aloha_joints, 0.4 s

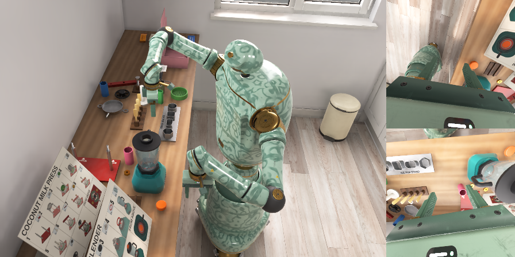R joints 127 31 -105 103 -98 103 -130, 460 -123 303, 1 1 -100, 25 97 1, 72. L joints 65 65 -44 119 140 -141 -10, 413 333 209, -1 -1 -100, 93 -37 0, 62. Torso joints 311. Base. Camera 745 1085 1285, -28 -69 -66, -94 34 4
[1.131, 1.135, -0.772, 2.071, 2.445, -2.456, -0.173, 0.56, 2.225, 0.547, -1.834, 1.790, -1.709, 1.792, -2.276, 0.65, 0.311, 0.000, 0.000, 0.000]

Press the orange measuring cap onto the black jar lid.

[1.156, 0.769, -0.904, 1.820, 2.185, -2.437, -0.129, 0.56, 2.231, 0.602, -1.846, 1.841, -1.714, 1.794, -2.282, 0.65, 0.311, 0.000, 0.000, -0.001]
